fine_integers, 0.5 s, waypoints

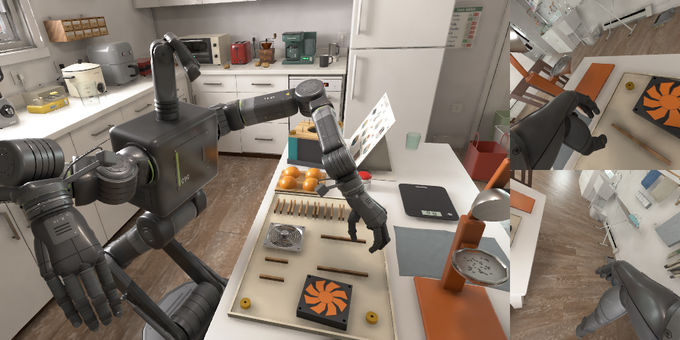R 276 -457 1067, 0 0 -100, 94 -35 0, 96, tips 15 -12 123, 21 106 124, 4 106 125, -13 107 122, -28 104 102. L 597 53 872, -1 1 -100, -95 31 1, 40, tips 16 -19 124, 24 -74 125, 6 -74 125, -10 -41 65, -21 -39 59. Base. Camera 676 -637 1452, -44 76 -47, 88 47 -6
27592,-45729,106675,-25760,-17964,63,9600,1496,-1204,12306,2110,10565,12424,396,10633,12532,-1254,10668,12163,-2812,10437,10222,59699,5289,87235,18448,-25408,-241,4019,1550,-1881,12428,2393,-7380,12489,597,-7420,12492,-997,-4063,6543,-2100,-3914,5923,0,0,0

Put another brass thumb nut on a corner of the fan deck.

27591,-45735,106668,-25751,-17960,56,9600,1492,-1200,12307,2112,10562,12425,393,10631,12533,-1256,10666,12164,-2813,10435,10224,64752,-8595,83012,17595,-26014,-113,3992,1591,-1864,12427,2390,-7351,12485,595,-7425,12488,-1000,-4062,6556,-2142,-3917,5837,6,-14,3
